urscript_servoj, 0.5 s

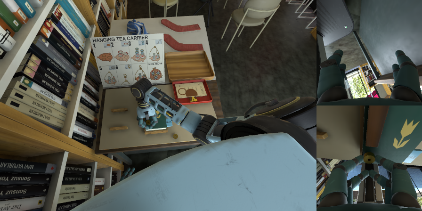R joints 14 7 -28 88 27 -112 135, 364 -105 879, -33 8 -94, -24 -97 0, 21, tips 19 -18 131, 19 19 132, -19 5 128, -19 -8 128. L joints -21 -1 4 52 -103 48 -86, 184 86 649, 24 -71 -66, 88 -12 46, 112, tips 19 66 131, 19 -66 131, -19 -66 131, -19 66 131. Torso joints 846. Base. Head -27 60. Camera 112 -30 1529, 44 -23 -87, -46 -89 0
servoj([0.2512, 0.1256, -0.4841, 1.5318, 0.4690, -1.9555, 2.3543]) # right
rq_move(208) # right
set_thumb([0.019, -0.018, 0.131]) # right
set_index([0.019, 0.019, 0.132]) # right
set_middle([-0.019, 0.005, 0.128]) # right
set_ring([-0.019, -0.008, 0.128]) # right
servoj([-0.3725, -0.0193, 0.0642, 0.9147, -1.7976, 0.8464, -1.4959]) # left
rq_move(0) # left
set_thumb([0.019, 0.066, 0.131]) # left
set_index([0.019, -0.066, 0.131]) # left
set_middle([-0.019, -0.066, 0.131]) # left
set_ring([-0.019, 0.066, 0.131]) # left
set_torso([0.846])
set_base([0.000, 0.000, 0.0000])
set_head([-0.4747, 1.0508])

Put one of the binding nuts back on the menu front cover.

servoj([0.4040, 0.2112, -0.7674, 1.5206, 0.5046, -2.0163, 1.8119]) # right
rq_move(184) # right
set_thumb([0.019, -0.023, 0.131]) # right
set_index([0.019, 0.023, 0.131]) # right
set_middle([-0.019, 0.021, 0.131]) # right
set_ring([-0.019, -0.021, 0.131]) # right
servoj([-0.3708, -0.0192, 0.0640, 0.9129, -1.7980, 0.8464, -1.4952]) # left
set_base([0.000, 0.000, 0.0002])
set_head([-0.4743, 1.0486])
